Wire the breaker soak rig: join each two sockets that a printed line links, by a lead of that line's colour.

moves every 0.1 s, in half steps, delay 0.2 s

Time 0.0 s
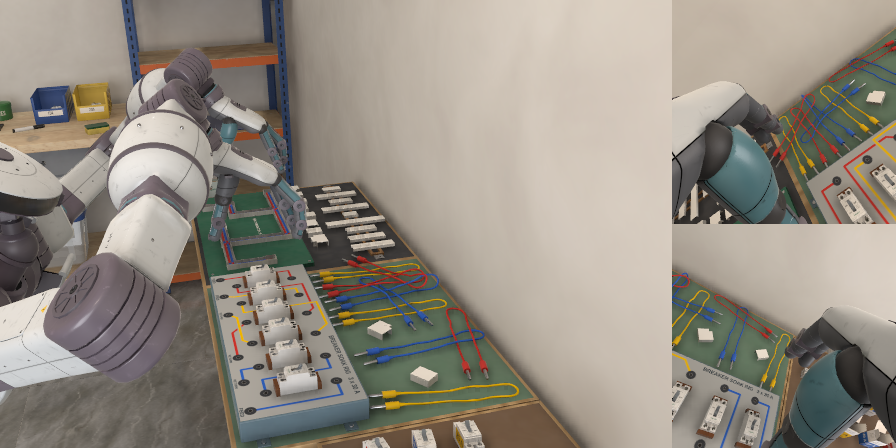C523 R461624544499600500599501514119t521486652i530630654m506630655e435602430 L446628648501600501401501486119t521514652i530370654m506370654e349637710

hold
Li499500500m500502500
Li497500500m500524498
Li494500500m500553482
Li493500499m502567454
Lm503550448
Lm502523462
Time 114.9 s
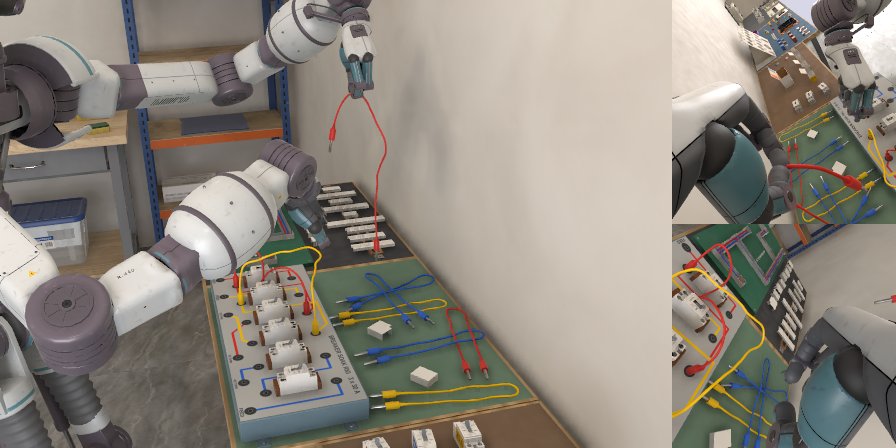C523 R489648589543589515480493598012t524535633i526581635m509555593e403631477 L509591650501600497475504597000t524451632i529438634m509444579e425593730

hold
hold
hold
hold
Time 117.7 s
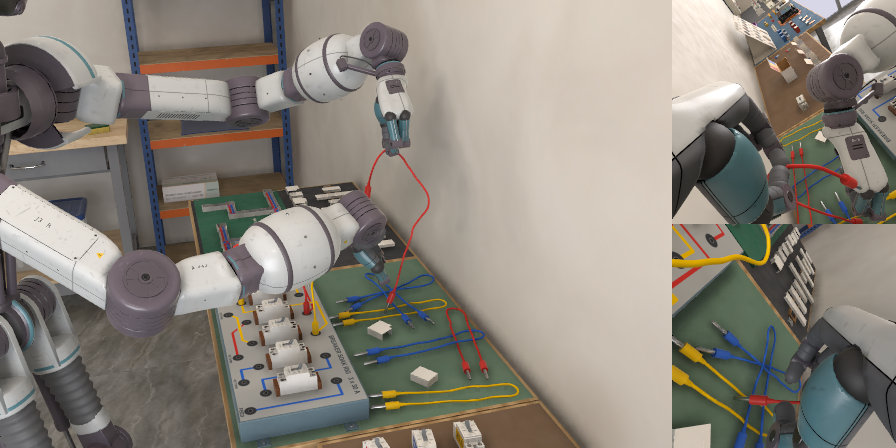C523 R521685613543589515480493598012t524535633i526581635m509555593e417639515 L529617625501600496475504597000t524451632i529438634m509444578e438604711

hold
hold
hold
hold
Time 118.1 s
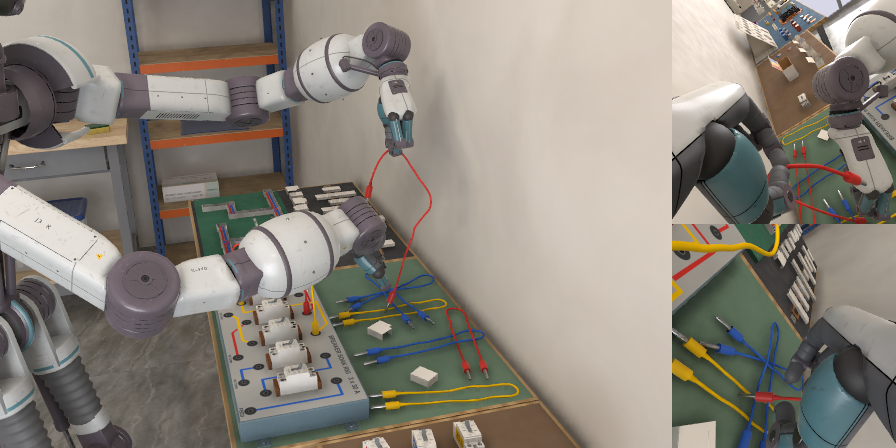C523 R521686613543589515480493598012t524535633i526581635m509555593e416640515 L529617625501600497475504597000t524451632i529438634m509444578e439604710

hold
hold
hold
hold
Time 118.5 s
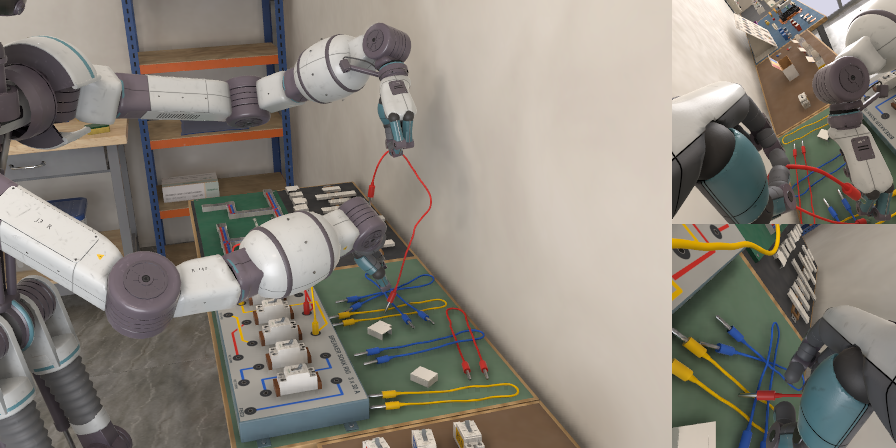C523 R521686613543589515480493598012t524535633i526581635m509555593e416640515 L529617625501600497475504597000t524451632i529438634m509444578e439604710

hold
hold
R503516510502500496500
R506532520503500492500
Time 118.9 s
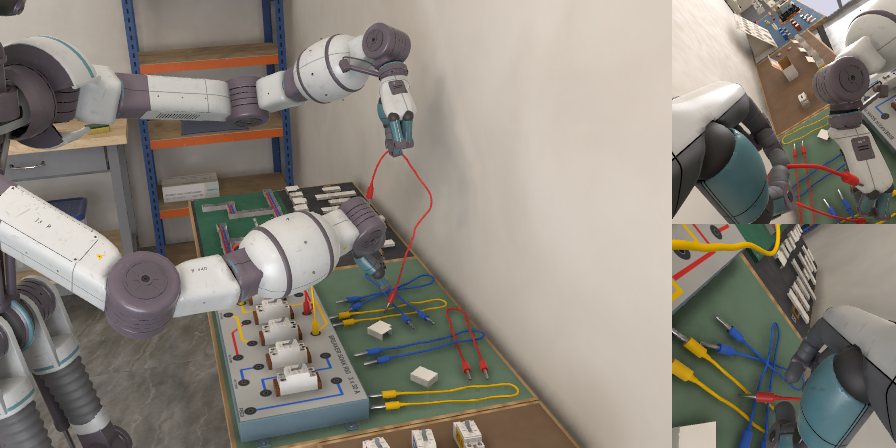C523 R521686613543589515480493598012t524535633i526581635m509555593e416640515 L529617625501600497475504597000t524451632i529438634m509444578e439604710

R507548529504500483500
R513550533506500477500 L500500502
R519552530506500483500
R525544528505500489500
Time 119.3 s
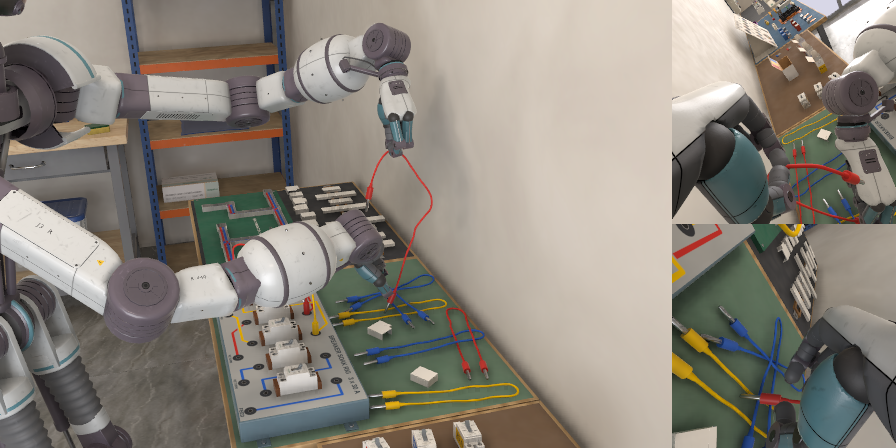C523 R523695618552583518479492597012t524535633i526581635m509555593e413646520 L529617625501600497475504597000t524451632i529438634m509444578e439604710

R528528519501500494500
R525516512
R515508505
hold
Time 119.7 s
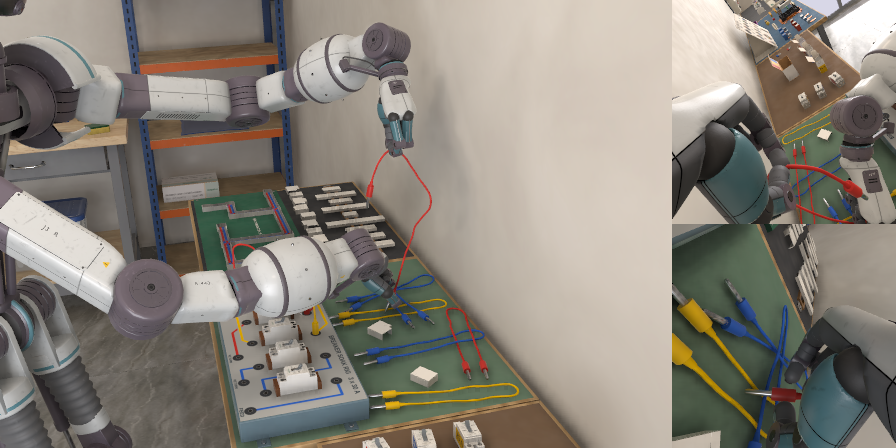C523 R530702623556580520479491597012t524535633i526581635m509555593e414648529 L529617626501600497475504597000t524451632i529438634m509444578e438604711

R500500498
hold
hold
hold
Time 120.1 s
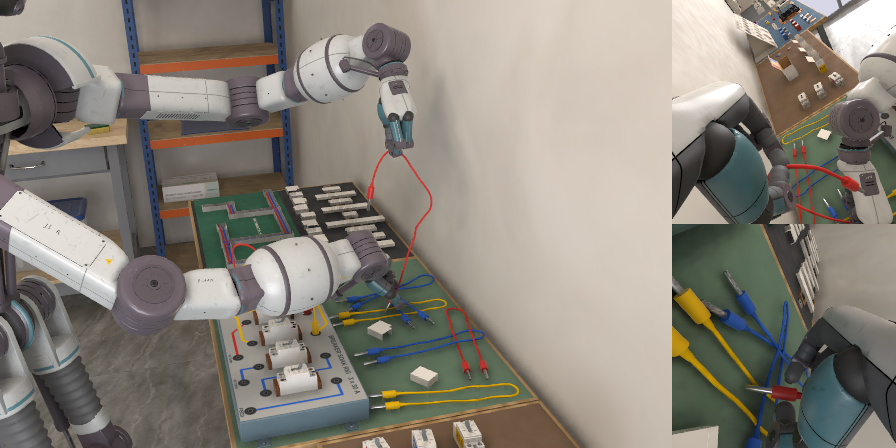C523 R530702623557580520479491597012t524535633i526581635m509555593e414647529 L529617625501600497475504597000t524451632i529438634m509444578e438604710

hold
hold
hold
hold
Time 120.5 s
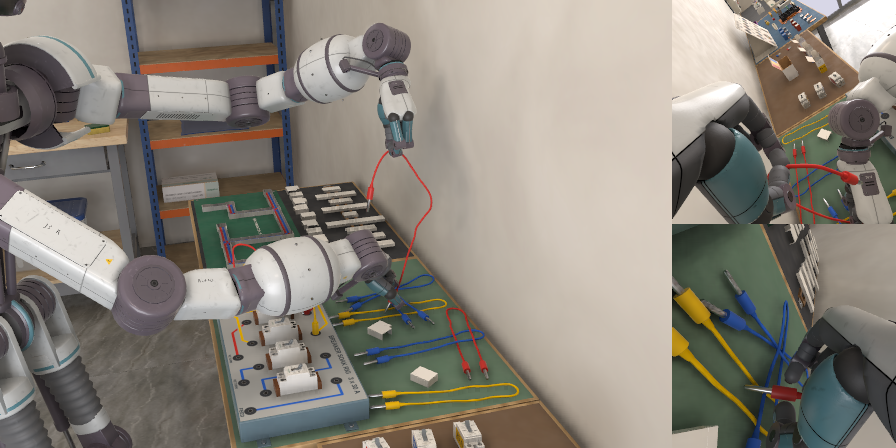C523 R530702623557580519479491597012t524535633i526581635m509555593e414647529 L529617626501600497475504597000t524451632i529438634m509444578e438605711

Ri500499500
Rt500504500i500496500
hold
Rt500504500i500495500
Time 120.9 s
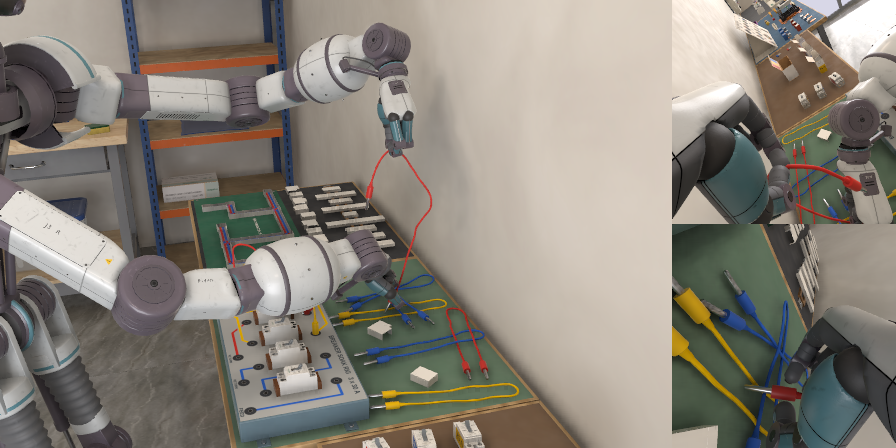C523 R530702623557580519479491597011t524536633i526580635m509555593e414647529 L529617625501600497475504597000t524451632i529438634m509444578e438604710

Ri500495500
hold
Rt500502500i500495500
Rt500503500i500495500
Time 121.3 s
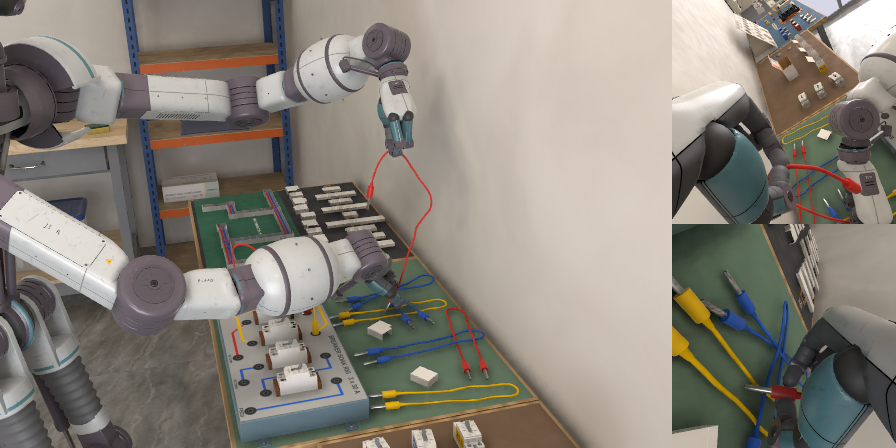C523 R530702623557580519479491597004t524540633i527574635m509555593e414647529 L529617625501600497475504597000t524451632i529438634m509444578e438604711

Rt500503500
Rt501505497i501495497m500500498
Rt502513493i503488492m500499496
Rt503521488i504481487
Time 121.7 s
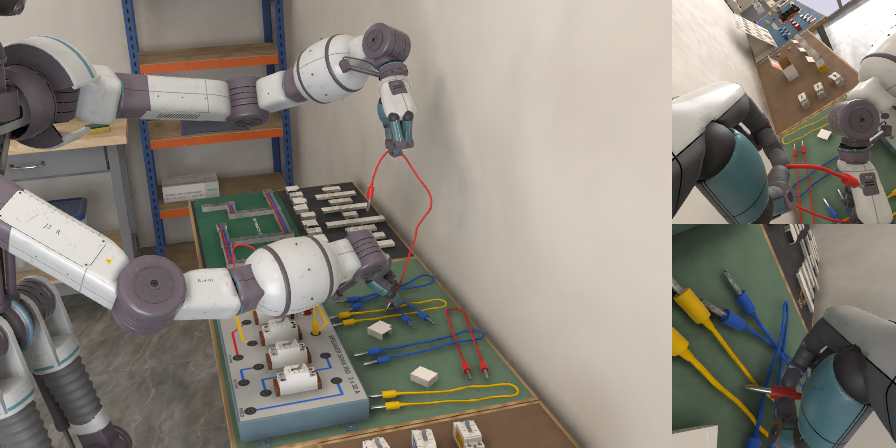C523 R530702623557580519479491597001t524541633i527571636m509555593e414647529 L529617625501600497475504597000t524451632i529438634m509444578e438604710

Rm500500496
Rt503521490i503480489m500500496
Rm500500496
Rm500500496
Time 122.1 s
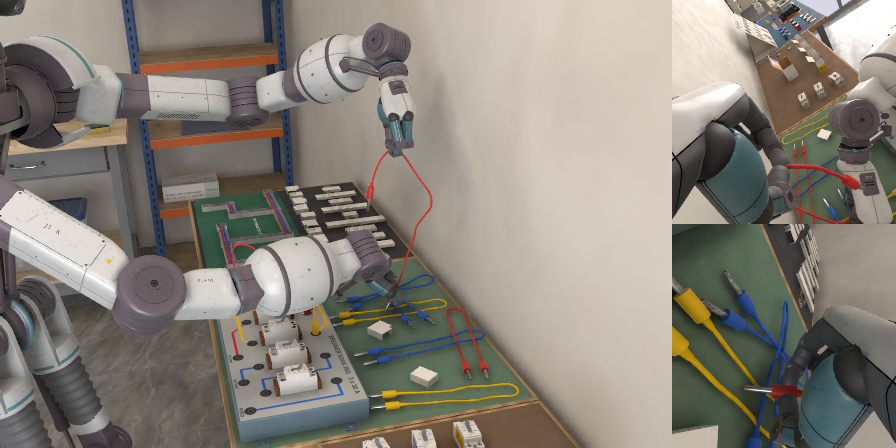C523 R530702623557580519479491597000t524543631i528570634m509554588e414647529 L529617625501600497475504597000t524451632i529438634m509444578e438604711

Rt504520490m500500496
hold
Ri504480488m500500496
hold
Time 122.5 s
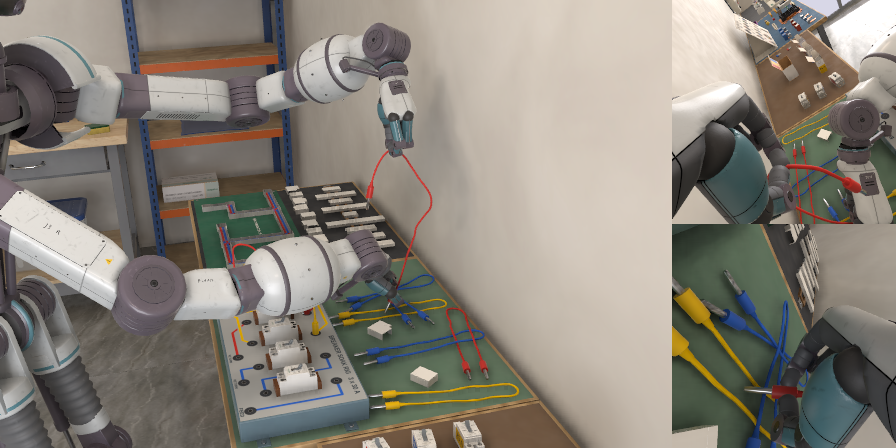C523 R530702623557580519479491597000t523543632i528570635m509554583e414647529 L529617625501600497475504597000t524451632i529438634m509444578e438604711

R500482500 L500496500
R500456500m500501498 L500490500
R502426498e515470472 L498478502
R502406498e519460468 L498470502
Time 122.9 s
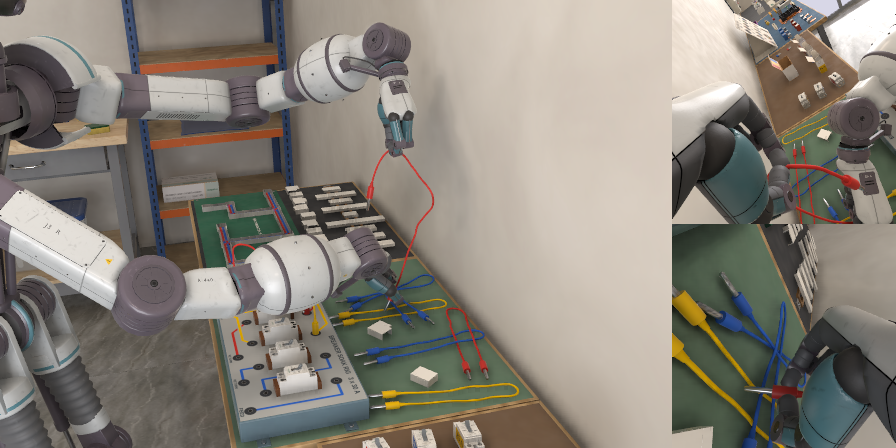C523 R530697623557580520479491597000t523543632i527570635m509554580e415646528 L529616626501600497475504597000t524451632i529438634m509444578e439604710

R500396500 L496458504
R500394500 L494444505e506470499
R498394500 L491430509
R490394505500500500500 L487420511
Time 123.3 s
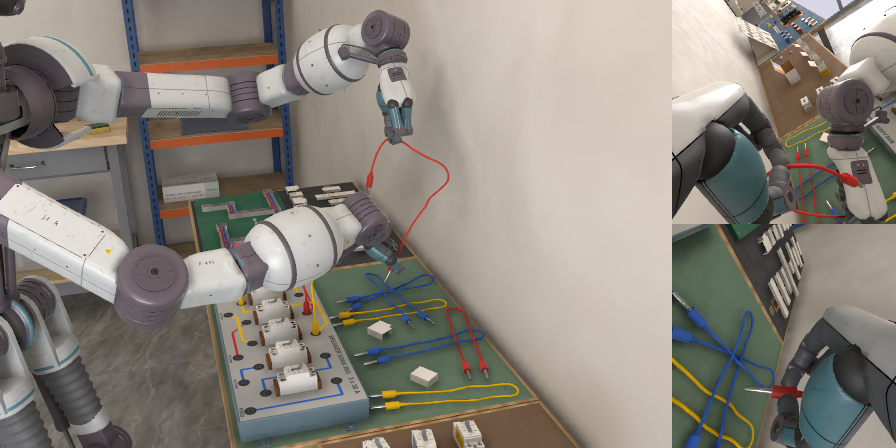C523 R530676623557580519479491597000t523543632i527570635m509555579e419638521 L528607626501600497475504597000t524451632i529438634m509444578e440600710

R477400508 L481420516
R467402511502502498500e511468469 L476420520
R454408519503504492500e502476462 L466426525
R440418524505506487500 L459436528
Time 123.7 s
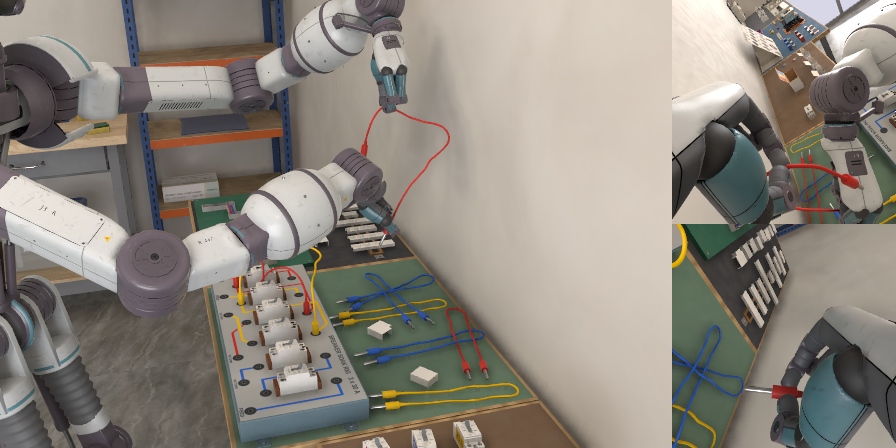C523 R525653624557579519479491597000t523543632i527570635m509555579e422630516 L524590630502600497475504597000t524451632i529438634m509444578e440593711

R428426527508508483500 L453448535
R423434530510508479500 L448462539
R415450535510510477500 L444480542e463494548
R409464537510510477500 L440494544e455498555
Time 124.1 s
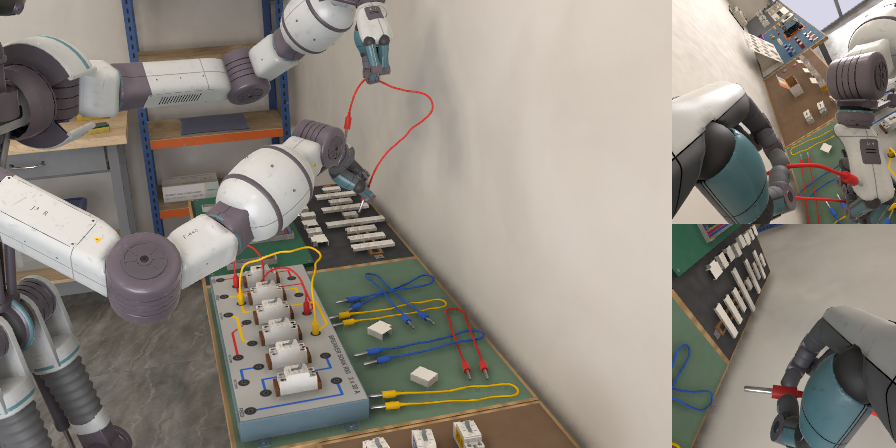C523 R511637631568571520483489598000t523543632i527570635m509555579e419630507 L514578637502600497475504597000t524451632i529438634m509444578e436589718

R403478540512510477500 L438508546e448504559
R401492540512512477500 L438520546
R401504540510512477500e443598534 L440532546
R403514540508510477500e434602543 L442540542
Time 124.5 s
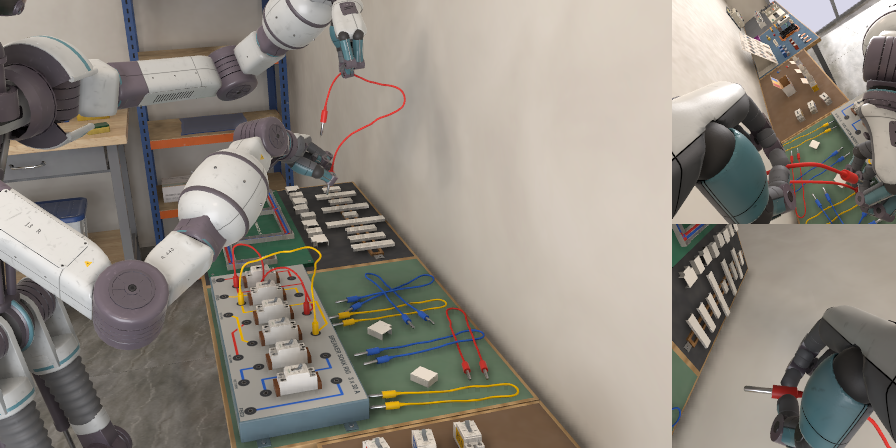C523 R490631639580557519489483598000t523543632i527570635m509555579e411644508 L501580647502600497474503597000t524451632i529438634m509444578e425590731

R415540535508508479500 L449556537
R432570527506508483500 L459568532
R457590516503506488500 L470574523
R481602508 L480578518
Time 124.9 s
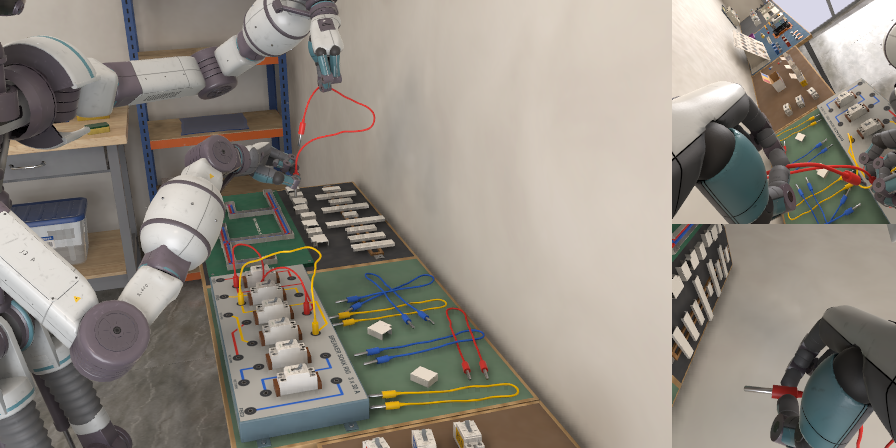C523 R472639647589543517492479597000t523543632i527570635m509555579e395666515 L490591655502600497475503597000t524451632i529438634m509444578e409591743

R494610503 L487580513
R500610500 L493576507
R500608500 L496562504
R500608500 L496548504
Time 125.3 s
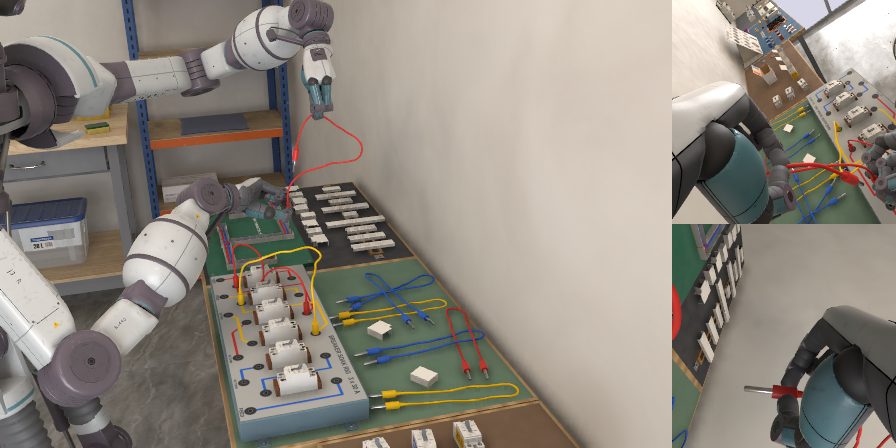C523 R469661648590541516493479597000t523543632i527570635m509555579e381677516 L487608658502600497475503597000t524451632i529438634m509444578e399592750

R498596500 L498534502
R498576500 L500526502
R500546500 L500514502
R500520500
